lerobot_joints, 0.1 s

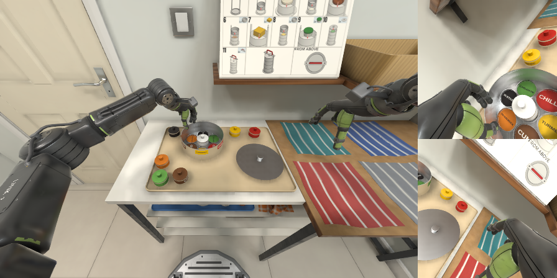R joints 61 74 -28 117 -105 93 -146, 436 -361 1000, 0 0 -100, 100 0 0, 96, tips 15 -12 123, 23 106 124, 6 106 125, -10 40 66, -21 39 60. L joints 83 29 -74 81 65 -66 29, 619 87 898, 1 -3 -100, -92 40 -3, 34, tips 15 -22 125, 24 -71 125, 6 -71 126, -10 -40 66, -21 -39 60. Torso joints 308. Base. Head 0 43. Camera 105 -1 1282, 73 0 -68, 0 -100 0
{"right_j1.pos": 60.5, "right_j2.pos": 73.8, "right_j3.pos": -28.1, "right_j4.pos": 116.9, "right_j5.pos": -104.9, "right_j6.pos": 93.4, "right_j7.pos": -146.4, "right_grip.pos": 100, "right_thumb_x.pos": 15.0, "right_thumb_y.pos": -12.3, "right_thumb_z.pos": 123.0, "right_index_x.pos": 23.2, "right_index_y.pos": 105.5, "right_index_z.pos": 124.3, "right_middle_x.pos": 6.1, "right_middle_y.pos": 106.3, "right_middle_z.pos": 125.3, "right_ring_x.pos": -9.9, "right_ring_y.pos": 39.9, "right_ring_z.pos": 66.2, "right_little_x.pos": -21.1, "right_little_y.pos": 38.9, "right_little_z.pos": 59.9, "left_j1.pos": 82.8, "left_j2.pos": 29.3, "left_j3.pos": -73.9, "left_j4.pos": 80.9, "left_j5.pos": 65.1, "left_j6.pos": -66.2, "left_j7.pos": 28.8, "left_grip.pos": 36, "left_thumb_x.pos": 14.9, "left_thumb_y.pos": -22.1, "left_thumb_z.pos": 124.8, "left_index_x.pos": 23.8, "left_index_y.pos": -71.4, "left_index_z.pos": 125.3, "left_middle_x.pos": 6.3, "left_middle_y.pos": -71.2, "left_middle_z.pos": 125.6, "left_ring_x.pos": -10.1, "left_ring_y.pos": -40.1, "left_ring_z.pos": 66.1, "left_little_x.pos": -21.1, "left_little_y.pos": -39.1, "left_little_z.pos": 59.6, "t1.pos": 308.5, "forward.pos": 0.0, "left.pos": 0.0, "turn_left.pos": 0.0, "pan.pos": 0.0, "tilt.pos": 43.1}

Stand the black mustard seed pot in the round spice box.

{"right_j1.pos": 60.4, "right_j2.pos": 73.9, "right_j3.pos": -28.1, "right_j4.pos": 117.0, "right_j5.pos": -104.9, "right_j6.pos": 93.3, "right_j7.pos": -146.4, "right_grip.pos": 100, "right_thumb_x.pos": 14.9, "right_thumb_y.pos": -12.0, "right_thumb_z.pos": 123.1, "right_index_x.pos": 23.1, "right_index_y.pos": 105.6, "right_index_z.pos": 124.3, "right_middle_x.pos": 5.9, "right_middle_y.pos": 106.3, "right_middle_z.pos": 125.3, "right_ring_x.pos": -9.9, "right_ring_y.pos": 40.2, "right_ring_z.pos": 66.1, "right_little_x.pos": -21.4, "right_little_y.pos": 39.1, "right_little_z.pos": 60.1, "left_j1.pos": 83.6, "left_j2.pos": 31.0, "left_j3.pos": -74.4, "left_j4.pos": 77.0, "left_j5.pos": 69.6, "left_j6.pos": -64.2, "left_j7.pos": 21.0, "left_grip.pos": 36, "left_thumb_x.pos": 15.0, "left_thumb_y.pos": -22.1, "left_thumb_z.pos": 124.8, "left_index_x.pos": 23.8, "left_index_y.pos": -70.7, "left_index_z.pos": 125.1, "left_middle_x.pos": 6.3, "left_middle_y.pos": -72.2, "left_middle_z.pos": 125.6, "left_ring_x.pos": -10.2, "left_ring_y.pos": -40.1, "left_ring_z.pos": 66.0, "left_little_x.pos": -21.6, "left_little_y.pos": -39.3, "left_little_z.pos": 58.7, "t1.pos": 308.8, "forward.pos": -0.1, "left.pos": -0.1, "turn_left.pos": 0.0, "pan.pos": 0.0, "tilt.pos": 43.1}
